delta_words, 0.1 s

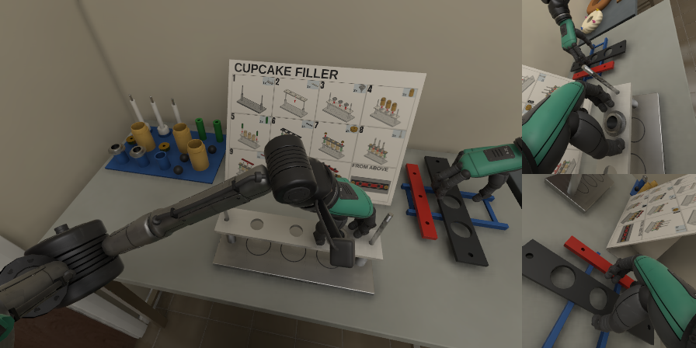R 444 471 349, 0 100 -1, -98 0 21, 64, tips 15 7 125, 24 86 126, 6 86 125, -10 40 66, -22 39 59. L 133 410 219, 0 100 1, -95 0 -31, 54, tips 15 -11 124, 24 -80 125, 6 -80 125, -10 -41 62, -21 -39 57. Base. Head 11 43. Camera 1320, -1 75 66, 100 2 0

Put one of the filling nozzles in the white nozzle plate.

R right 0 open 1t500500500i500500500m500500500r500500500l500499500 L left 4 up 14 away 2 tipaway 0 open 1t501500500i500500500m500500500r500500501l500500502 B500500500
